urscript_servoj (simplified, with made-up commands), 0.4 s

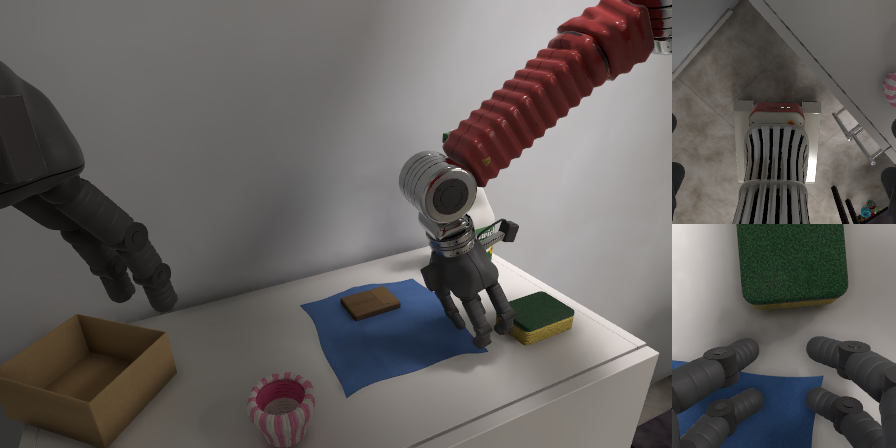R joints -25 120 5 119 -82 72 84, 343 -476 29, -26 -22 -94, -66 75 0, 28, tips 18 -22 147, 18 22 147, -18 22 147, -18 -22 147. L joints 120 6 -92 69 -68 98 -26, 543 -27 276, 0 0 -100, 0 -100 0, 126, tips 18 74 147, 18 -74 147, -18 -74 147, -18 74 147. Torso joints 346. Camera 322 81 427, 36 -84 -40, -93 -37 -5
right: servoj([-0.4408, 2.0912, 0.0819, 2.0702, -1.4247, 1.2568, 1.4718])
right: rq_move(198)
right: set_thumb([0.018, -0.022, 0.147])
right: set_index([0.018, 0.022, 0.147])
right: set_middle([-0.018, 0.022, 0.147])
right: set_ring([-0.018, -0.022, 0.147])
left: servoj([2.1014, 0.1057, -1.6132, 1.2033, -1.1849, 1.7182, -0.4529])
left: rq_move(0)
left: set_thumb([0.018, 0.074, 0.147])
left: set_index([0.018, -0.074, 0.147])
left: set_middle([-0.018, -0.074, 0.147])
left: set_ring([-0.018, 0.074, 0.147])
set_torso([0.346])

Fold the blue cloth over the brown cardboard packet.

right: servoj([-0.4711, 2.0907, 0.0874, 2.0669, -1.4398, 1.2377, 1.4816])
right: rq_move(197)
